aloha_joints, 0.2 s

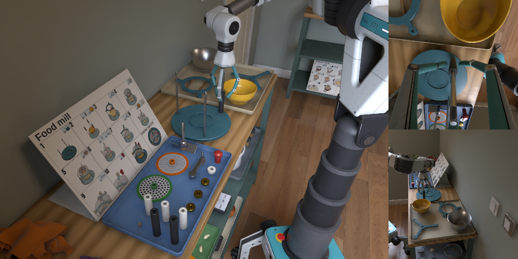R joints 75 91 -93 120 -99 75 86, 323 -392 95, 0 0 -100, -57 82 0, 35, tips 0 -24 199, 21 12 199, -21 12 199. Torso joints 458. Base. Camera 574 624 717, -11 -79 -61, -99 13 1
[1.314, 1.588, -1.625, 2.095, -1.733, 1.301, 1.498, 0.20, 0.000, -0.024, 0.199, 0.021, 0.012, 0.199, -0.021, 0.012, 0.199, 0.458, 0.000, 0.000, 0.000]

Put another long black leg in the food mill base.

[1.359, 1.614, -1.561, 2.126, -1.677, 1.395, 1.489, 0.20, 0.000, -0.024, 0.199, 0.021, 0.012, 0.199, -0.021, 0.012, 0.199, 0.458, 0.000, 0.000, 0.000]
